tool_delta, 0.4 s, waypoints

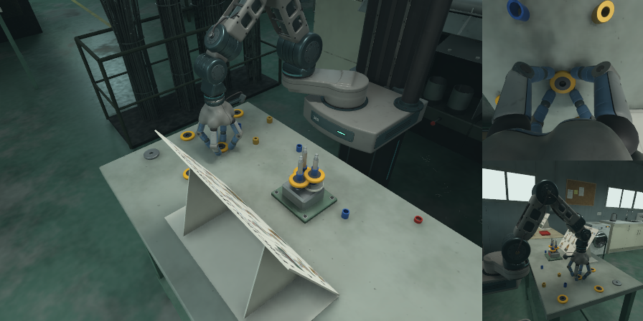R -108 635 824, 0 100 0, -18 0 -98, 47, tips 0 -33 157, 33 0 157, 0 34 158, -34 0 157. Base. Camera 1503, -4 65 76, 100 6 0

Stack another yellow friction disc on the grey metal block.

R501500489500500500485t500504499i496500499m500496499r504500499 B500500500
